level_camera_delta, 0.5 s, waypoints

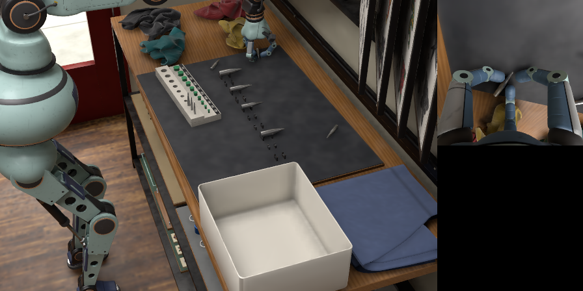R 93 1138 1921, 5 100 3, -100 5 -7, 21, tips 0 -19 133, 16 9 133, -16 10 133. Base. Camera 1151, -2 62 78, 100 3 0

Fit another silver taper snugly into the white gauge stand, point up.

R500502500500501499483t500509500i493496500m509494500 B500500500
